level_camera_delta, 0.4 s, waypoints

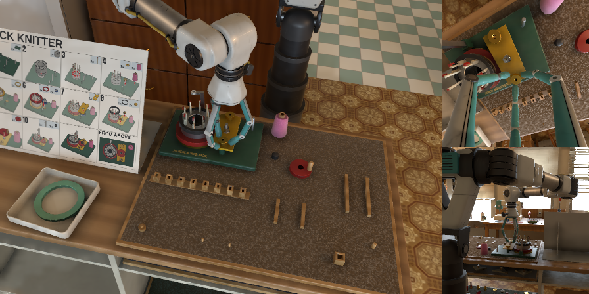R 32 710 701, -2 100 2, 40 3 -91, 30, tips 0 -21 199, 18 10 200, -19 11 199. Base. Camera 1583, 3 72 69, 100 -4 0

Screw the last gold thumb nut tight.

R500499500500510500491t500504500i495497500m503498500
